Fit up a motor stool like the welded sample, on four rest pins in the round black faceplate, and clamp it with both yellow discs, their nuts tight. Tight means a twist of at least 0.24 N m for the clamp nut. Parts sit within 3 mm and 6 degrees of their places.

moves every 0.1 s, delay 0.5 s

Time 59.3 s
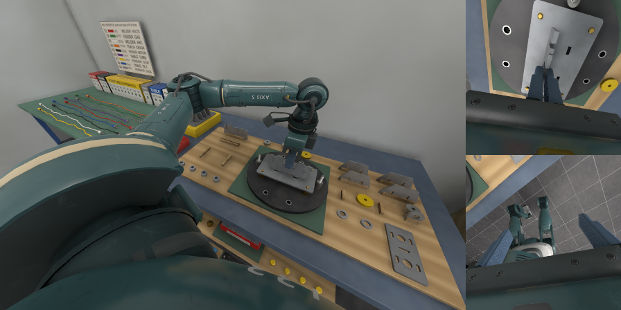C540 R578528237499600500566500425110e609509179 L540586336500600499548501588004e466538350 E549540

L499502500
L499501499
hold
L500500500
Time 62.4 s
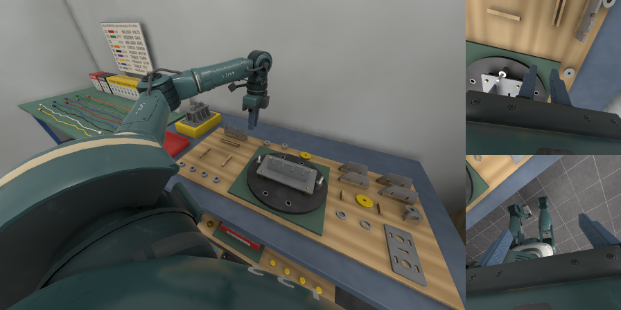C540 R578529237499600500566500425110e609510179 L515578381500600499548501588022e449536349 E549540

L493525515
L498523505501500500504
L501514500
L501505500
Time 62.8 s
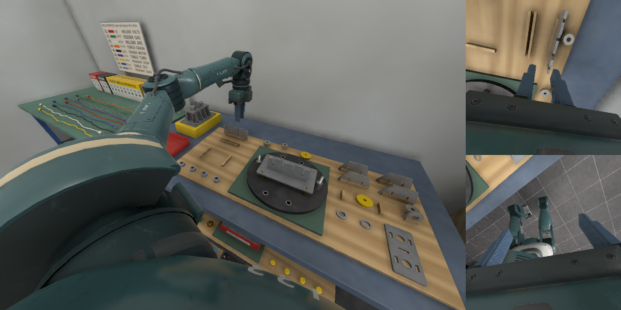C540 R578528237499600500566500425110e609509179 L502581405500600499548501588026e452537349 E549540

L501500500500500500497
hold
hold
hold
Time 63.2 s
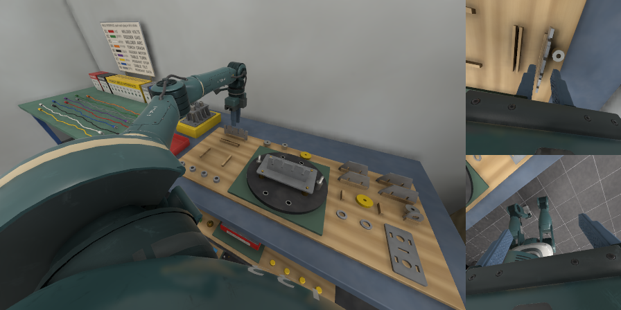C540 R578528237499600500566500425110e609509179 L499591410500600499548501588030e455540350 E549540

hold
L500512500501499500490
L500523499
L499526500
L500519500
L500511500
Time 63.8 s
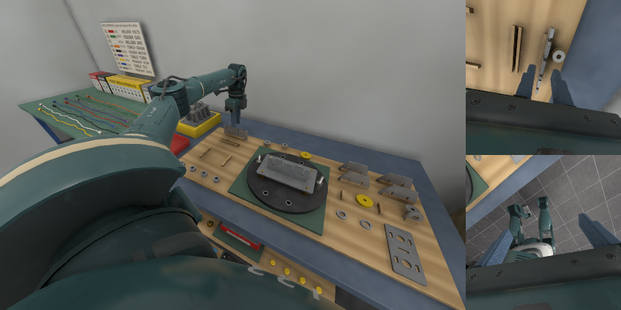C540 R578528237499600500566500425110e609509179 L499591410500600499548501588027e455540350 E549540

hold
hold
L500499500500500500483
hold
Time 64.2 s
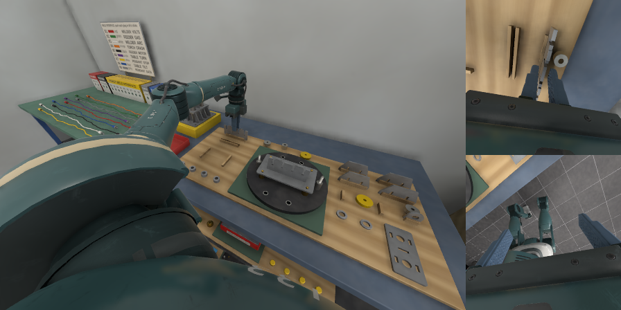C540 R578528237499600500566500425110e609509179 L499598410500600500547500588017e455543350 E549540

hold
hold
hold
hold
hold
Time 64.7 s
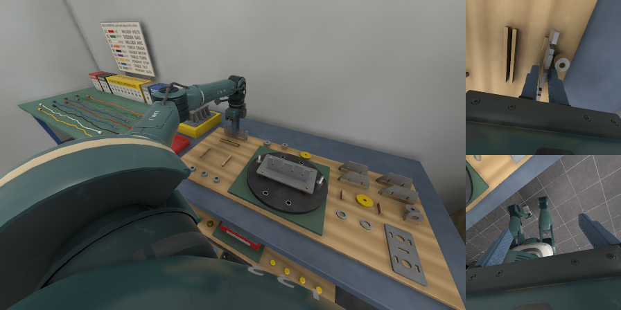C540 R578528237499600500566500425110e609509179 L499601410500600500547500588017e455544350 E549540

hold
hold
hold
L500491500
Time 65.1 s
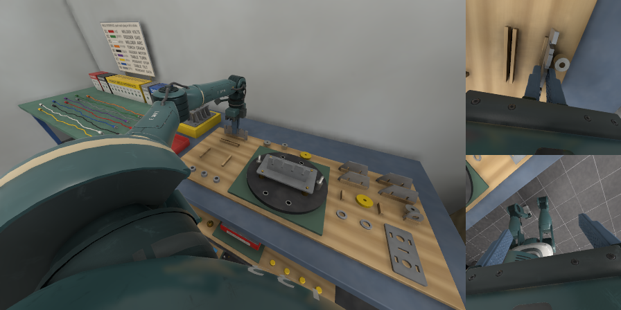C540 R578528237499600500566500425110e609509179 L499601410500600500547500588006e455544350 E549540

L500482500
L501478500
L500480500
L500488500
L500495500
hold
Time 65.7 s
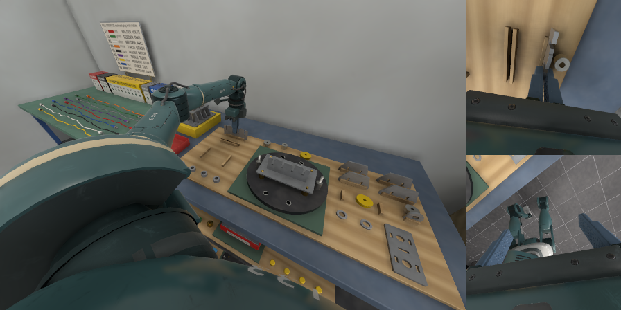C540 R578528237499600499566500425110e609509179 L499600410500600500547500588004e455544350 E549540

hold
L507497490
L515494478
L523490466
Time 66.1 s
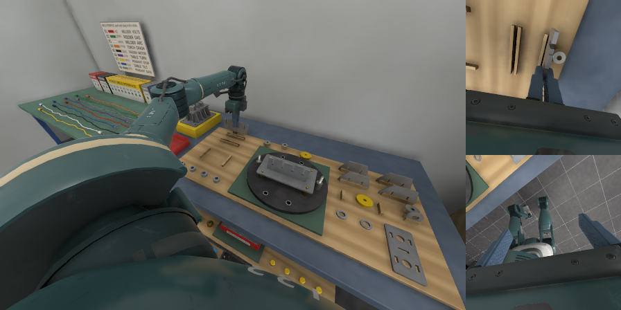C540 R578528237499600500566500425110e609509179 L499593410500600500547500588004e455541350 E549540

L529488458
L532488453499501500500e496495499
L533487451e502492500
L534487450
L534487449
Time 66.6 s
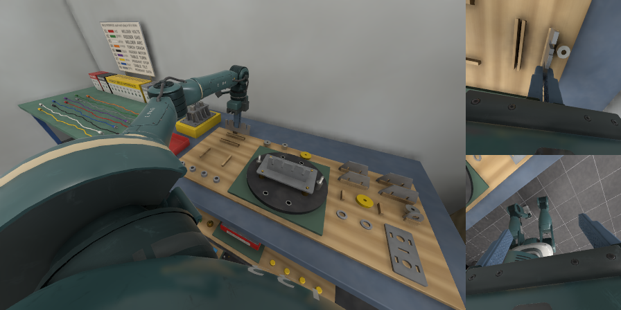C540 R578528237499600499566500425110e609509179 L502592406500600501547500588004e453541349 E549540

L534487450
L533487451
L534487450
L533487451
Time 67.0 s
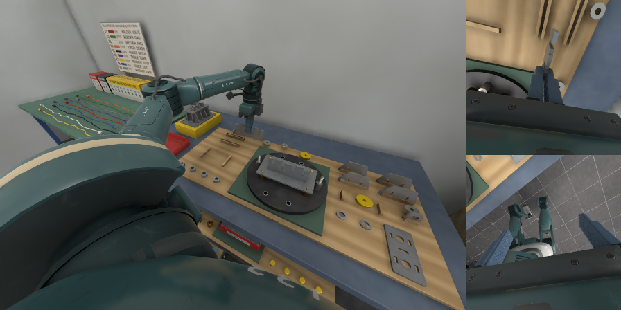C540 R578529237499600499566500425110e609509179 L514587388500600501548500588004e451539349 E549540

L531490453
L528496459
L519510472
L509522486e507506500
